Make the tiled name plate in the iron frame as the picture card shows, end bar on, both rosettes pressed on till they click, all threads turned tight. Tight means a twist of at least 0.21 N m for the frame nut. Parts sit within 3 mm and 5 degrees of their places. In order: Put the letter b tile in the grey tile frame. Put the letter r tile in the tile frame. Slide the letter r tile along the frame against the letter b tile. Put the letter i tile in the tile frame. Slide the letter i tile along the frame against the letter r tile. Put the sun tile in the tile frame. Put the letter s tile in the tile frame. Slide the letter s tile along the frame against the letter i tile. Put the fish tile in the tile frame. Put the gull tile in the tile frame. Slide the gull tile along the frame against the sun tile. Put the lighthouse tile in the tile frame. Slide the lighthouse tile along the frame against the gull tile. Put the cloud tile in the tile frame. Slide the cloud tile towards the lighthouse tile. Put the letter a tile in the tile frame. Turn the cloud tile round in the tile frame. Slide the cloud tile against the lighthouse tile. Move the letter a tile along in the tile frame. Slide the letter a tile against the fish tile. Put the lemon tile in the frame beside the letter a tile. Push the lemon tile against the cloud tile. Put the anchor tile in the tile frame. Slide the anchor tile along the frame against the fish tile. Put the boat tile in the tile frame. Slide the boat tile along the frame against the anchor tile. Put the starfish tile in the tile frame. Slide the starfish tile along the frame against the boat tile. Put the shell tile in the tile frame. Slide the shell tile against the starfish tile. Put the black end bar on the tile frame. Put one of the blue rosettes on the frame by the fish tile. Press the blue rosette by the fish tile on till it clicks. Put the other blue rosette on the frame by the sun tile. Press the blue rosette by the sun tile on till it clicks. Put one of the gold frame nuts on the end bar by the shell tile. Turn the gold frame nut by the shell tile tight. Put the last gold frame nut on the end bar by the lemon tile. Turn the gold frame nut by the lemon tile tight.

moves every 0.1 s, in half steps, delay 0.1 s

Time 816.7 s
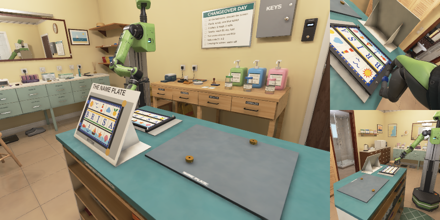C519 R443582515497600499456498410006t518532606i518561608m507545563r489543556e406525593

R506512500499498496500
R511522497496494493500
R511530497496490491500
R509526496496490493500
R505518497497494495500
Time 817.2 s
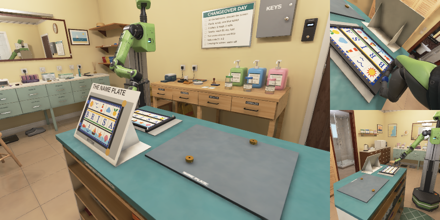C519 R445587514502600497460498408006t518532606i518561608m507545563r489543556e406526594

hold
hold
hold
hold
R499500502499500498500
R499502502497498497500
